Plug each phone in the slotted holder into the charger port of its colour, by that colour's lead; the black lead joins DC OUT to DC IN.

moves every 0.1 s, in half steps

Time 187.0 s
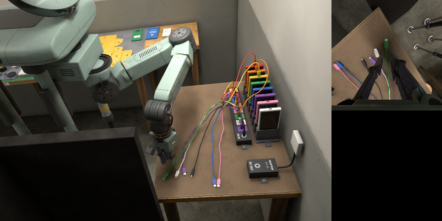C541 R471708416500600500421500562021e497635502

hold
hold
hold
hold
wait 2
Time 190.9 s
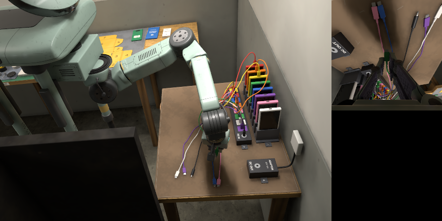C541 R520702420507592539405493532012e499627484

R602506509529480487500
R602506509532478487500
R599506506532478487500
R584514500529480487500e497532402
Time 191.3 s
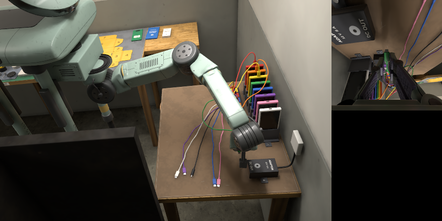C541 R541704422504580559401495514012e500633467

R569522493527484488500e491536398
R542526484522488490500
R517526482516492491500
R504520482
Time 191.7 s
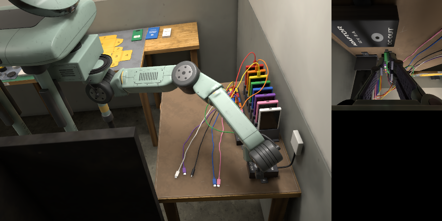C541 R548709419503571570400499505012e499641449

R500506484499500498500
R500498484484500500500
R500494487469500501500
R499492489461500503500
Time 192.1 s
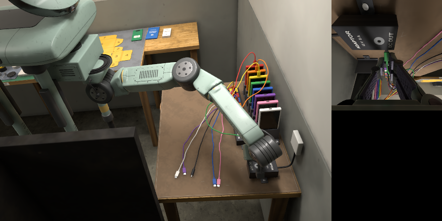C541 R548709417503580560400500505012e499639452

R499492485458500502500
R500494484456500503500
R499496485458500502500
R499498485458500502500
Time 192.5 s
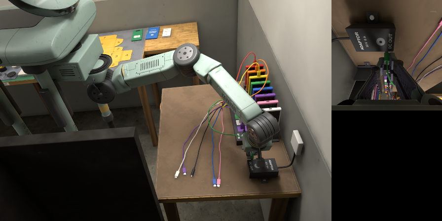C541 R548707415502593536400500505012e501635467

R498498488460500501500e507508576
R499498489471500502500
hold
R498498496
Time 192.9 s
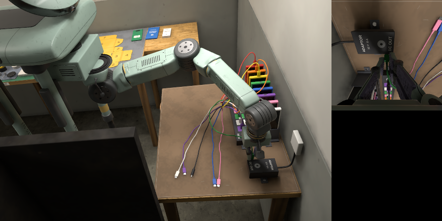C541 R548707414501598521400500505012e502636478

R499494503
R498484505
R499476507
R500482504
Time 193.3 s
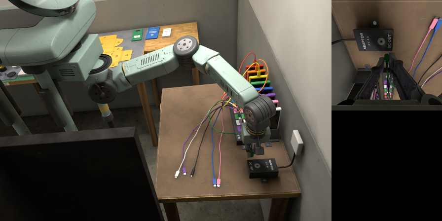C541 R548704415501598520400500505012e501634480

hold
hold
hold
R499472507503500501500
R498442517
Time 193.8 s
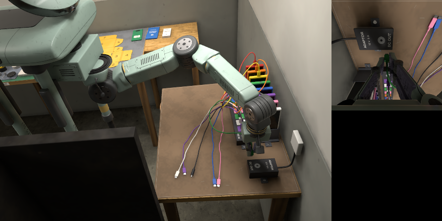C541 R548702416501598521400500505012e501633480

R498412526503500501500
R499400532504500500500
R501396540504500500500
R503398548504500500500
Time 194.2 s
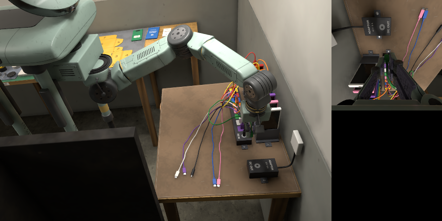C541 R548682422501597523400500505012e497623484

R509410563505500502500
R514424577505500502500
R520438592504500500500
R524454603504500500500
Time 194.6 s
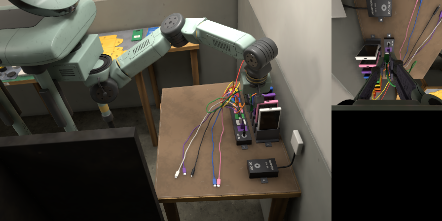C541 R551665438501597526400500506012e493615491

R526472607504500500500
R528482607504498500500
R530488611504500500500
R532492610504500500500
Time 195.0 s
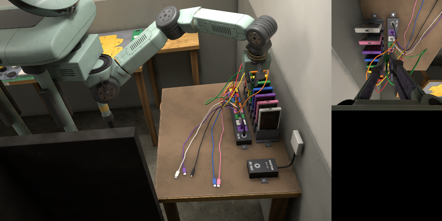C541 R557660461501596528400500505012e489613503

R535502606
R536514601
R534536584
R533552562
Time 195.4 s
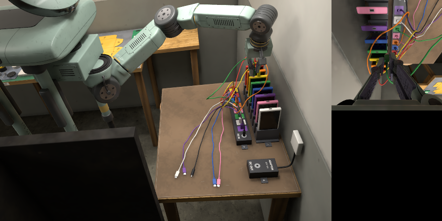C541 R564663482501596529400499505012e487616510

R534548534
R536530512
R530514500
R522506499
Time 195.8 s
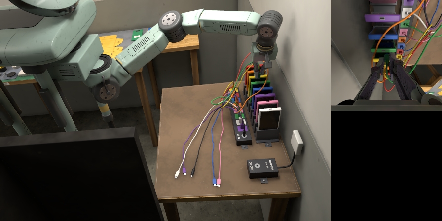C541 R571670486501596529400499505012e490621509

R512502498
hold
hold
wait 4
R500502500
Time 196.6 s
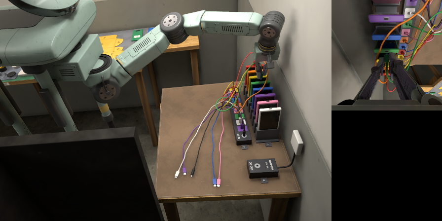C541 R572671486501596530400500505012e491622508

R500506500
R502510499502500499500
R502512499
R500512500
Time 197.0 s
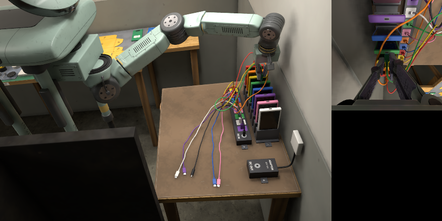C541 R573672486502595530400500505012e491622508

R500512500
R500512500
R500512500
R500516500
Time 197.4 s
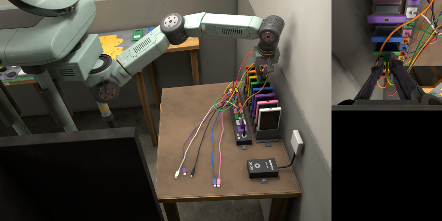C541 R573674486502595530400501505012e491623508

R500520500
R500524500
R501524502
R501528502
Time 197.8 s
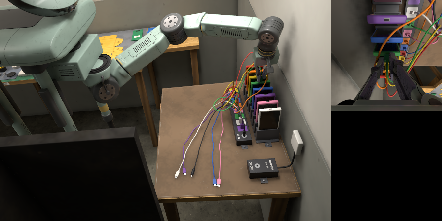C541 R573675486503595531400501505012e491623509

R501528502
R502502499500500500500
hold
R501502502498500501500
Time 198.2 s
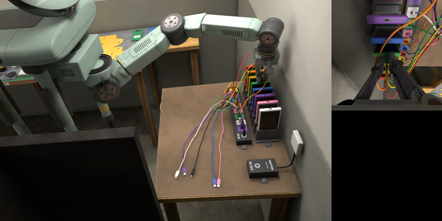C541 R573676486502595531400501505012e491623509

hold
R500502500
hold
hold
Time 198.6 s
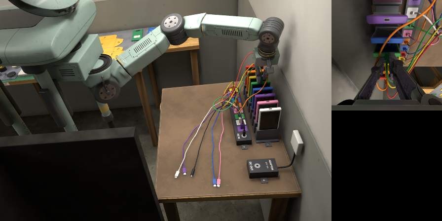C541 R573676486502595530400501505012e491624509

R500502500501500502510
R500502500501500502509
hold
hold
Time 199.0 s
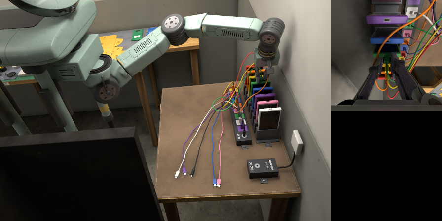C541 R573676486501595531400500505021e492624508

R500500500
hold
hold
R499484480
R497462461
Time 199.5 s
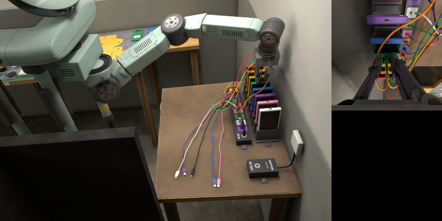C541 R573675485501595531400500505021e492623507

R497432452
R494416455
R480422442496500500500
R465446426491500500500
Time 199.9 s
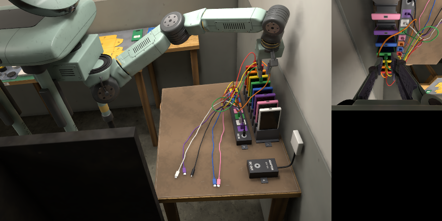C541 R571660474501596529400500505021e492617499

R451474413487500500500
R445492407485500501500
R443502408485500501500
R441506407485500501500
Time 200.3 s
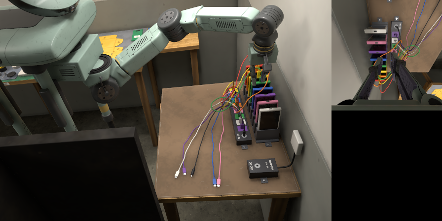C541 R560656455501598520400500505021e490614499

R438514406486500503500
R438522411486500503500
R439534417488500502500
R437544420489500501500
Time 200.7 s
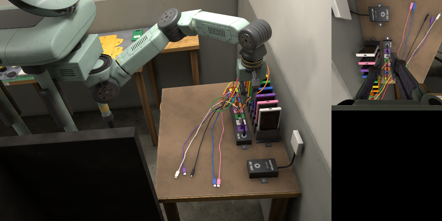C541 R547661436501599511400500505021e491615499

R436558428489500501500e513530507
R438566436489500501500e520546507
R444574446e519546506
R444582451494500501500
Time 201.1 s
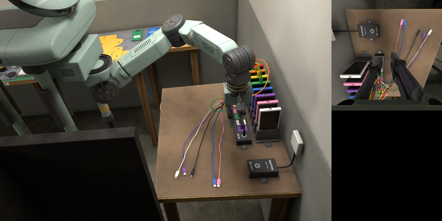C541 R534674423500600505400500505021e494622500

R444586455
R443588458496500502500
R444586460496500502500
R447584460496500500500
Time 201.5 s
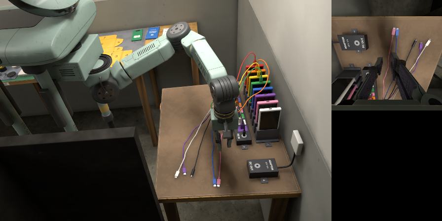C541 R522692414500600503400500505021e497629499

R452576465
R459564470
R472546478496500502500
R478534485
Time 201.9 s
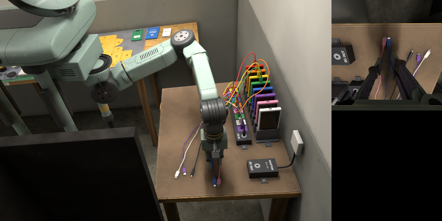C541 R513706407499600501400499505021e499635495

R489516492
hold
hold
hold
hold
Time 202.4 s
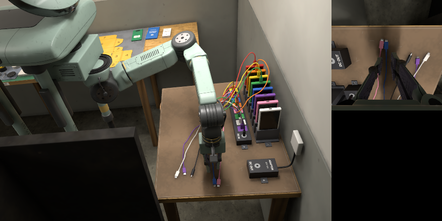C541 R512708406499600500400499505021e500636495

hold
hold
R499518510499500498496
R496538518
R497546515499500498500
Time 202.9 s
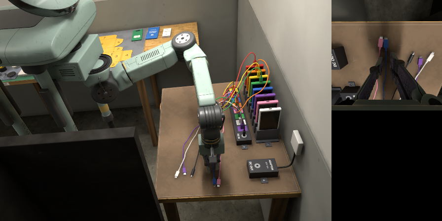C541 R511713408500600500400500505017e500638497

R498540505
R499532503
R498524501
R500514500
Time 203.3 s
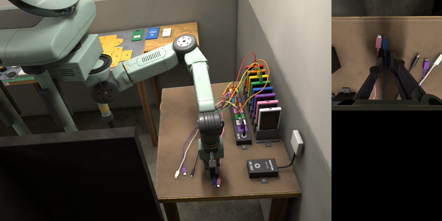C541 R511719409500600500400500505017e500641497

R501508497
R501504493
R502502487
R504500482
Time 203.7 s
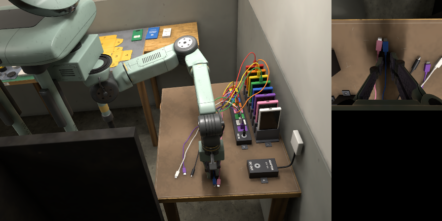C541 R511720407500600500400500505017e501642496

R503500480
R502500478
R500500479
R499500482
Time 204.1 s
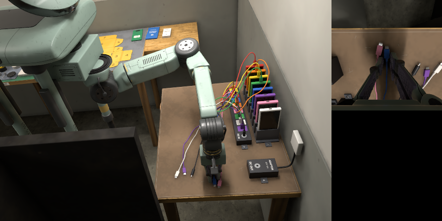C541 R512720403500600500400500505017e502642492

R500500487
R500500491
hold
hold
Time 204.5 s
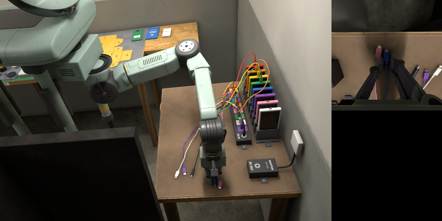C541 R512720401500600500400500505017e502642490

R500500500500500500483
hold
hold
hold
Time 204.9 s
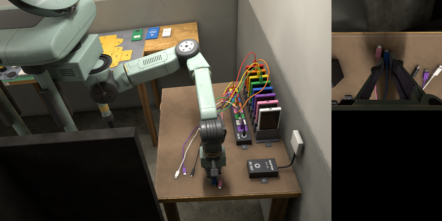C541 R512720401500600500400500505012e502642490

hold
hold
hold
hold
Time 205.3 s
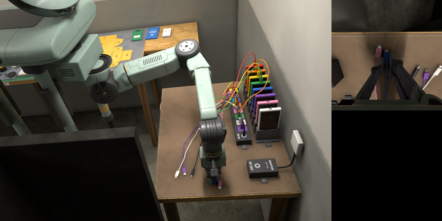C541 R512720401500600500400500505012e502642490

R502476504509500500500
R505452509517500498500
R514434517526500497500
R529436525533500498500
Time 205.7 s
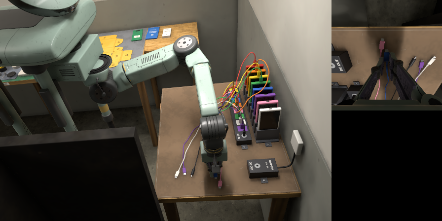C541 R514710404502599513400501505012e501636485

R549452532538500498500
R566472537540500499500
R577488542538500498500
R585494545538500498500
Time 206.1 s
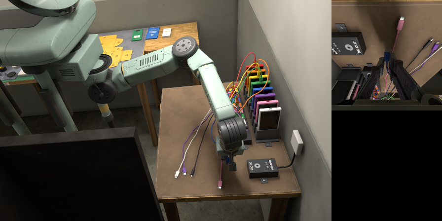C541 R528704412502592540400500505012e501631474

R587498544538500495500
R584502541538500495500
R577512533537502496500e494518421
R566520521535502497500e490528414
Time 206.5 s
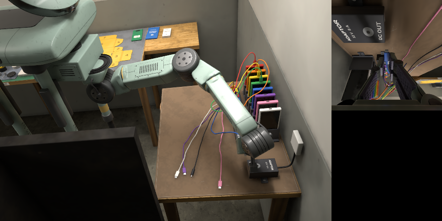C541 R545705420503578563400499505012e500635460

R539524501526502497500
R517526489517502498500
R505518484
R500508484
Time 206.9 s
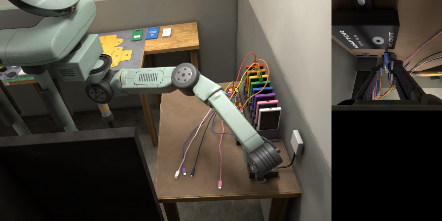C541 R548709418504571570400500505012e498642448

R500500487484500500500
R501496488469500501500
R501492490460500501500
R499492485458500502500
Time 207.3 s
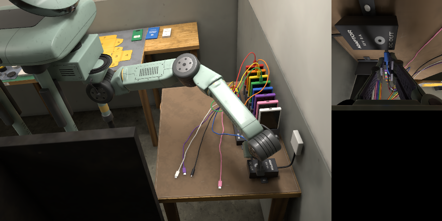C541 R549708417504583555400501505012e500638456

R498494483456500503500
R498496483456500503500
R497498486458500502500e507498580
R498498488461500503500
